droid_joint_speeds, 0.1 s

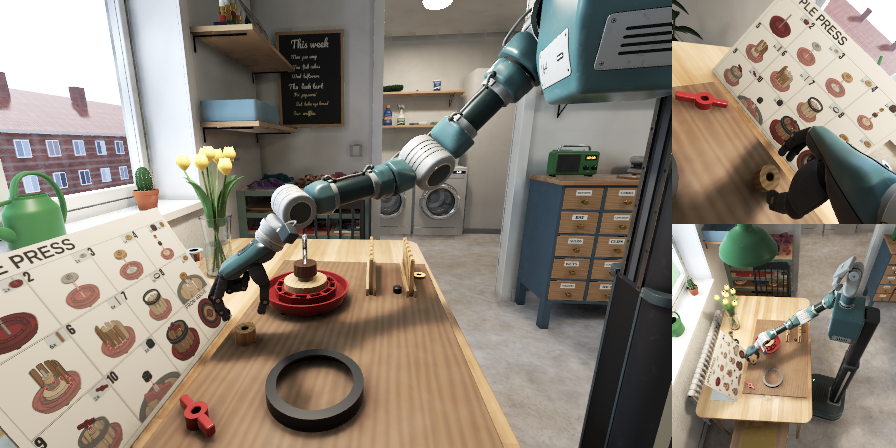R joints 40 0 -59 54 22 -44 20, 601 137 829, 0 1 -100, 86 52 1, 50, tips 15 15 124, 24 79 125, 6 79 125, -10 40 66, -22 39 60. Torso joints 846. Base. Camera 254 612 1136, 31 -92 -24, -95 -31 -1

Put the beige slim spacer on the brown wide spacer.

[-0.01, -0.09, -0.01, -0.26, 0.00, 0.19, -0.06, 0.48, 0.000, 0.000, 0.000, 0.000, 0.000, 0.000, 0.000, 0.000, 0.000, 0.000, 0.000, 0.000, 0.000, 0.000, 0.000, -0.001, 0.000, 0.000, 0.00]
